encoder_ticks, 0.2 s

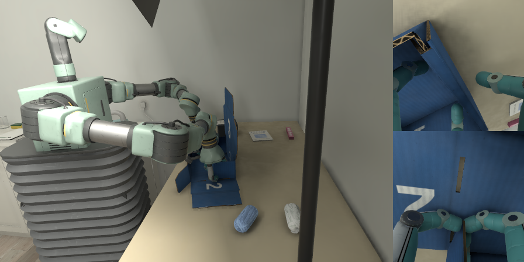R joints 79 16 -93 90 102 -99 39, 521 -29 777, 13 0 -99, 38 93 4, 3, tips 0 -2 127, 6 11 126, -7 13 126. L joints 83 42 -94 115 -152 109 137, 500 219 825, 28 17 -95, -13 98 13, 67, tips 0 34 136, 48 -27 147, -30 -19 135. Torso joints 295. Base. Camera 478 -876 1273, -2 95 -32, 100 -1 -9
2942,2228,990,3074,3210,922,2488,3,0,-2,127,6,11,126,-7,13,126,2993,2522,976,3360,324,3284,3606,67,0,34,136,48,-27,147,-30,-19,135,295,0,0,2048

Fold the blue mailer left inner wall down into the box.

2923,2225,983,3060,3191,932,2485,0,0,6,123,0,0,121,-3,2,121,2994,2498,973,3301,374,3288,3552,65,0,34,136,48,-27,147,-27,-16,133,294,0,0,2048
